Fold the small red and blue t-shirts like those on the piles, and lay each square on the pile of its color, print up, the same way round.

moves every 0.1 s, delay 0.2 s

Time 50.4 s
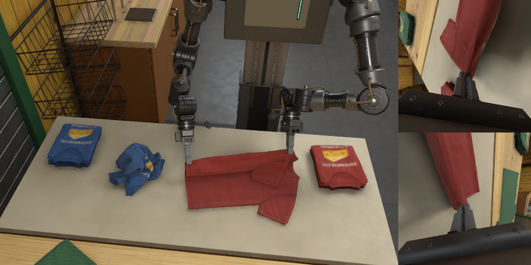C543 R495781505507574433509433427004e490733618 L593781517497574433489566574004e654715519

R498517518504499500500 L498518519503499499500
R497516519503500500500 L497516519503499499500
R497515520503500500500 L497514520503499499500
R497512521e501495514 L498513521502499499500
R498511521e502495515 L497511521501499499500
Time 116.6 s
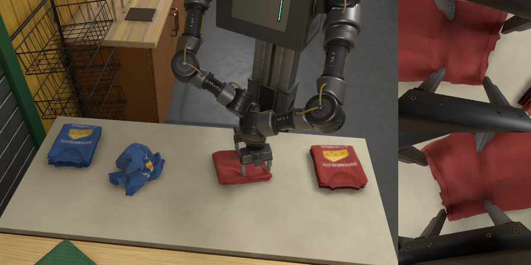C543 R557790532513599497402512487088e493702553 L561790504511599505598489513089e600692476

R487476499500499500482 L487476499500500501480e484477492
R478480497 L478480498e477479496
R471487497500500500491 L471486497500500500490
R469492496 L469492496e472490505
R469495496500500499493 L469496496500500499494e467487507
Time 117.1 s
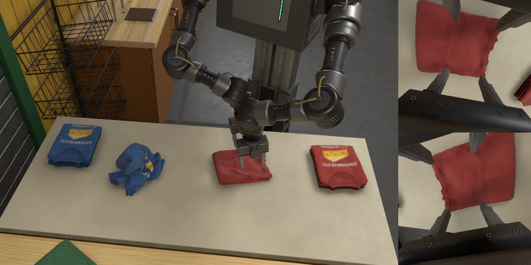C543 R548779531513599496402512486059e483696551 L552779503509600505599491513058e593683473

R469499496 L469499496500500498500e464489511
R469501496501500498494 L469500496500500497494
R469503495 L469503496500500496500
R470505496500500498496 L469504496500500497495
R474506497500500498500 L473506497500500497500
